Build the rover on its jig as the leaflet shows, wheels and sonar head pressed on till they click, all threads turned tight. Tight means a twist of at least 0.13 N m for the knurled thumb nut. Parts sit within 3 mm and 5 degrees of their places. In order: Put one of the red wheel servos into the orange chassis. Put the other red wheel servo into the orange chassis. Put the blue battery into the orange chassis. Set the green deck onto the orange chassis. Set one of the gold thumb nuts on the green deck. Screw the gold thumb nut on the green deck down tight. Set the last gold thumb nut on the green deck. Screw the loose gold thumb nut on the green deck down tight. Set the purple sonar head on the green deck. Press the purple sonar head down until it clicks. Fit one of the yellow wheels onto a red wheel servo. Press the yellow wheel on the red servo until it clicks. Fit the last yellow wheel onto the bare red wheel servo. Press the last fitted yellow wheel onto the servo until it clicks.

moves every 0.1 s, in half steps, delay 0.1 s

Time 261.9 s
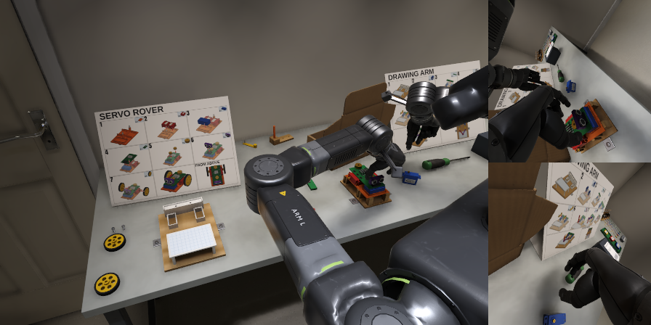C534 R635635470500600500574500568036t515522624i524572625m506572625r490540566l478539560e682583410 L594635432492593535404502473038t515490624i515417625m506456574r490460566l479461559e507592371

hold
hold
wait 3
Rt504502500i500505501m500501500
Rt529516498i501521500m500513503r500499506l501499501
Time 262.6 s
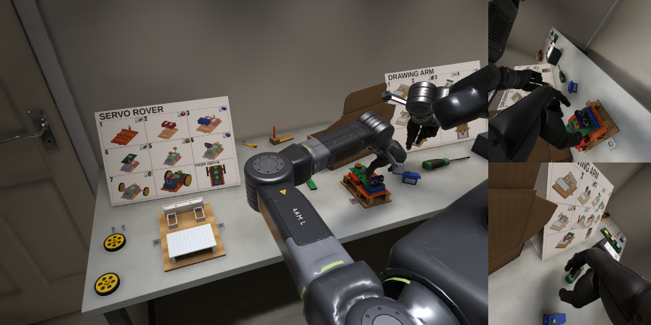C534 R635635470500600500574500568036t516522624i524573625m506572625r490540566l478539560e682583410 L594635432492593535404502473038t515490624i515417626m506456574r490460566l479461559e507592371

Rt548536485i502549490m500541501r498508533l500499514
Rt546554468i502555480m499558492r495550553l492522540
Rt519561457i501543477m498559478r492594531l480565536
Rt492551462i501524481m498535481r494594495l479577511
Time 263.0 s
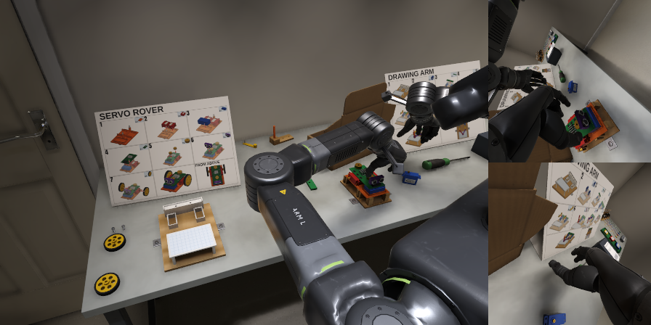C534 R635635470500600500574500568042t572575595i526632608m505632619r485588622l471562602e682583410 L594635432492593535404502473038t515490624i515417626m506456574r490460566l479461559e507592371

Rt484529479i500511489r498556476l487557487
Rt489509494i499501499m500502499l498518490
Rt497493507i493478518m499478513r500496503l501504497
Rt496478513i490445529m499432514r502456521l503480511
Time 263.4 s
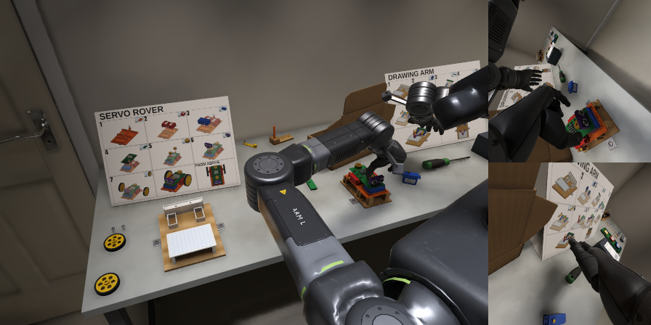C534 R635635470500600500574500568022t556602576i524636605m504641613r483642600l459616592e682583410 L594635432492593535404502473038t515490624i515417625m506456574r490460566l479461559e507592371

Rt486465512i493420522m501405480r505411505l511445509
Rt473457502i498430507m503426453r507412465l517427479
Rt471462494m502467455r506446450l514446461
Rt480475494i500486497m501494479l510480462
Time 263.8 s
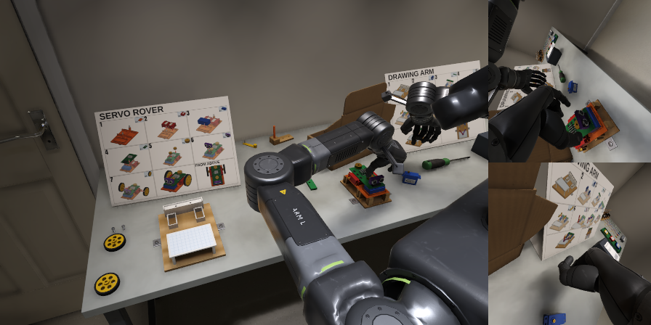C534 R635635470500600500574500568000t532556585i517552626m506544581r490542581l475541578e682583410 L594635432492593535404502473038t515490624i515417625m506456574r490460566l479461559e507592371

Rm500499494r500498490
Rt496498498m500500498r500500494l501500493
R496496495500496500500t498499499i500497499 L496494492
R493496492500488500500 L490490483
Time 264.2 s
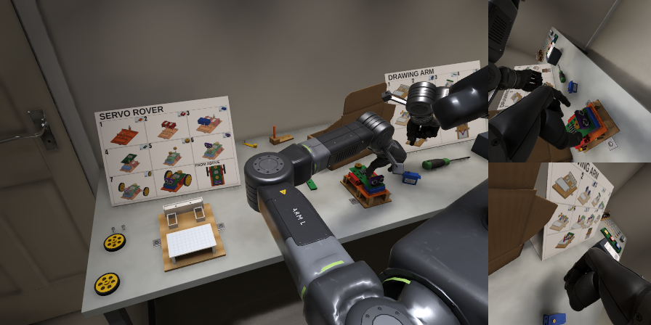C534 R634635470500600500573500568000t522545581i517550625m506544575r490540567l478538560e682583410 L594634432492593535404501473038t515490624i515417625m506456574r490460566l479461559e506592371

R485494486502476501500t499499499 L479480469e473482489
R478492479502460501500 L465472451e458476483
R471492473500446500500 L454462435e439474474
R464492468500438500500 L446454422e434470468
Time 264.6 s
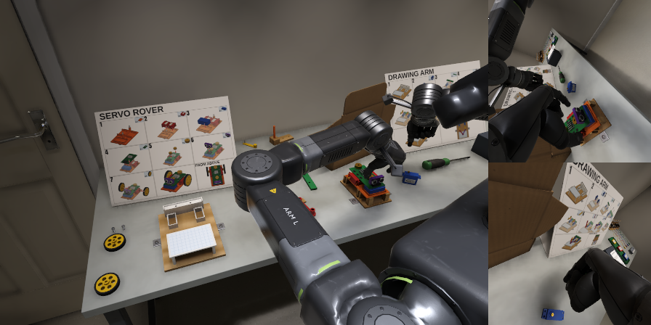C534 R630635466500600500553500585000t521544580i517548625m506544575r490540566l478538559e686586406 L587629423492593535404502473038t515490624i515417625m506456574r490460566l479461559e497588368

R463492467500432500500 L445452421
R463490467500430500500 L448456426
R463492467500430500500 L460468440
R463492467502430501500 L471476458
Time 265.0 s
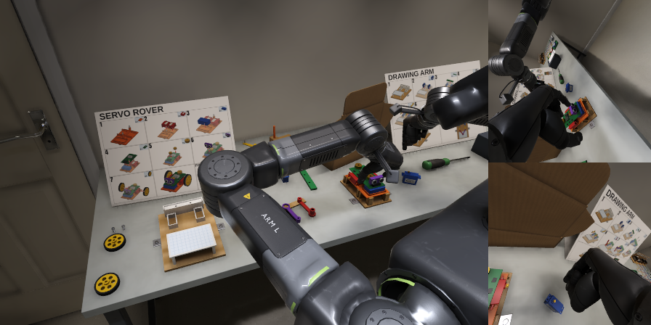C534 R623633460501600500507500600000t521544580i517548625m506544575r490540566l478538559e692591400 L577621409492593535404502473038t515490624i515417625m506456574r490460566l479461559e485583360

R464492468500432503500 L482484477
R464492468500432500500 L493492490
R463492467500430500500
R461492465500430500500
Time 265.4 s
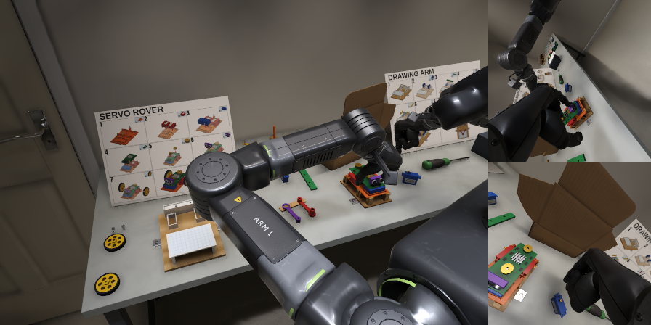C534 R615632453500600500459500591000t521544580i517548625m506544575r490540566l478538559e695594396 L575619406492593535404502473038t515490624i515417625m506456574r490460566l479461559e482582358

R463490467500430500500
R463492467500430500500
R464492468500430500500
R464492468499432502500
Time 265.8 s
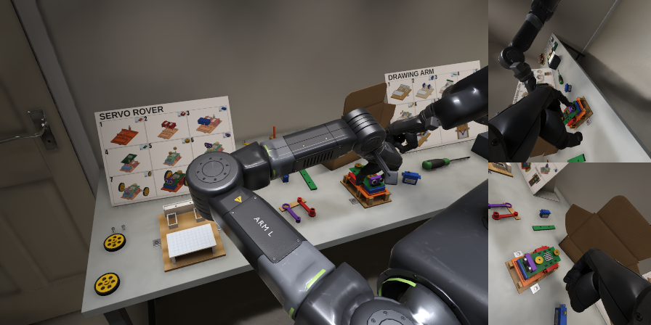C534 R608631447500600501421500561000t521544580i517548625m506544575r490540566l478538559e695594396 L575620406492593535404501473038t515490624i515417625m506456574r490460566l479461559e482582358

R463492467499430502500
R461492468500430500500
R461490468500430500500
R463492467500430500500e471468535 Le503500502
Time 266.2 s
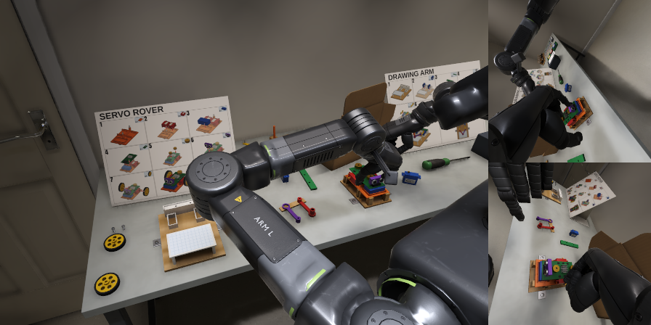C534 R600630441500600500401500517000t521544580i517548625m506544575r490540566l478538559e691590401 L575620406492593535404501473038t515490624i515417625m506456574r490460566l479461559e482582358

R466494469500438500500e470466533
R471498473502446501500
R478504479500460500500
R488510486500474500500
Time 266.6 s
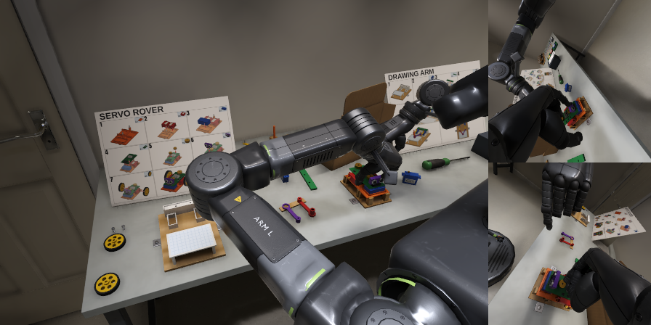C534 R594630435500600500402500479000t521544580i517548625m506544575r490540566l478538559e685584408 L575620406492593535404502473038t515490624i515417625m506456574r490460566l479461559e482582358

R493510492500488500500
R496510495
hold
R500500497
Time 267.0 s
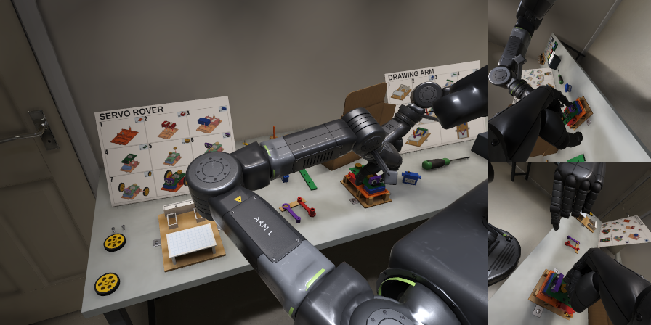C534 R593632435500600500404500473000t521544580i517548625m506544575r490540566l478538559e684584409 L575620406492593535404501473038t515490624i515417625m506456574r490460566l479461559e482582358

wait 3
R500498497
hold
hold
R500504497500498500500
R500514497
R498524499
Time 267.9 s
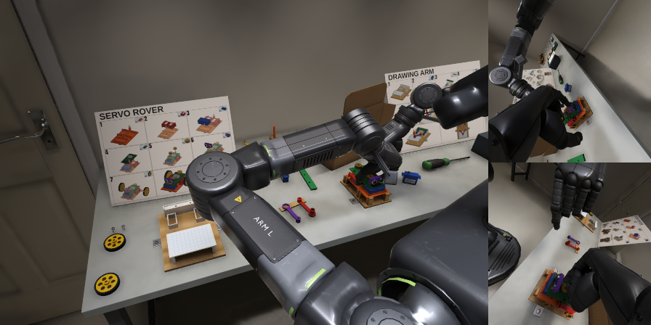C534 R594633435500600500404500473000t521544580i517548625m506544575r490540566l478538559e684585409 L575620406492593535404502473038t515490624i515417625m506456574r490460566l479461559e482582358

R498528499
R498526499
R500522497
R500518497
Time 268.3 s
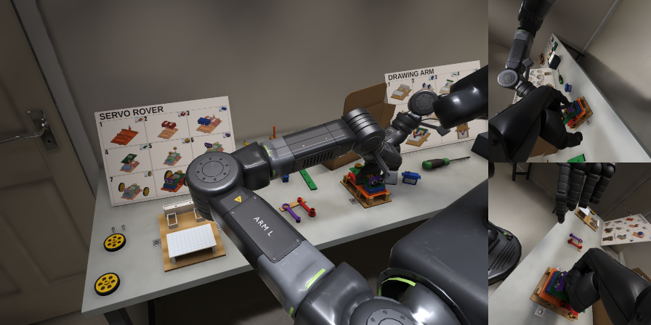C534 R593638435500600500404500473000t521544580i517547624m506544575r490540566l478538559e684585409 L575620406492593535404502473038t515490624i515417625m506456574r490460566l479461559e482582358

R502524497
R504526498
R506530499i499505502
hold
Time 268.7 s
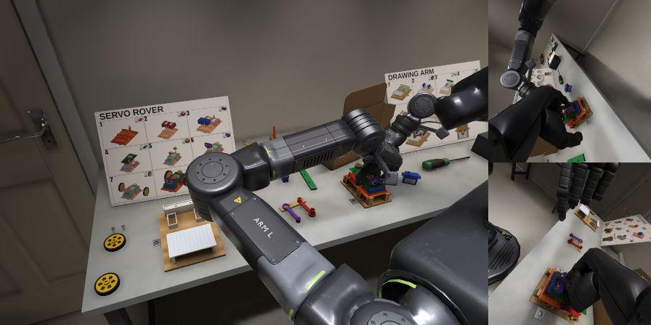C534 R592639435498600501404499473000t521544580i518542623m506544575r490540566l478538559e684586409 L575619406492593535404502473038t515490624i515417625m506456574r490460566l479461559e483582358

R507532500i499507503
hold
Ri499509503
R508532499i498512504
Ri498513504
hold
R508530499i497514504
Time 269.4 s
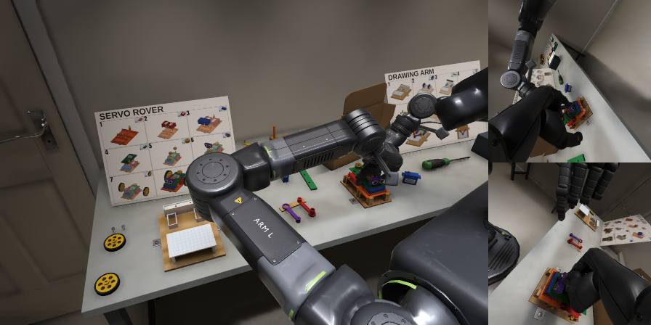C534 R592639435498600501404499473000t521543580i518542623m506544575r490540566l478538559e684586409 L575619405492593535404502473038t515490624i515417625m506456574r490460566l479461559e483582359

R506526499i497514504
R506518499i497515504
R504506498i497515504
R504490498i498512504
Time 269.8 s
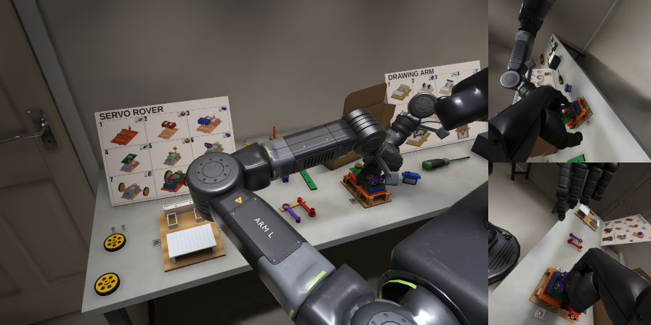C534 R593639435499600500404499473000t521544580i518545624m506544575r490540566l478538559e684586409 L576620406492593535404501473038t515490624i515417625m506456574r490460566l479461559e483582359

R500474497i498513503e501490496
R498464496i498509502e501486496
R498464496i500499500
R498476496i501494499
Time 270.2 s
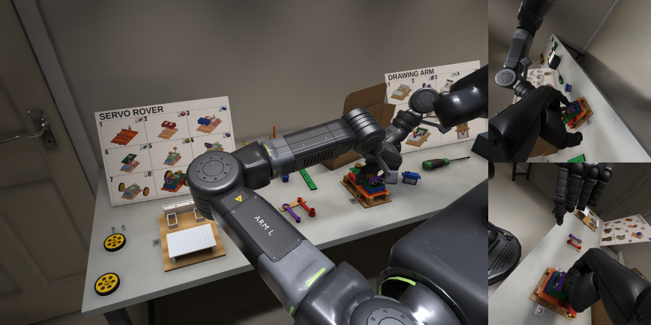C534 R594634435500600500404500473000t521544580i515559627m506544575r490540566l478538559e684584409 L575620406492593535404502473038t515490624i515417625m506456574r490460566l479461559e482582358

hold
Ri501493498
hold
R500498497
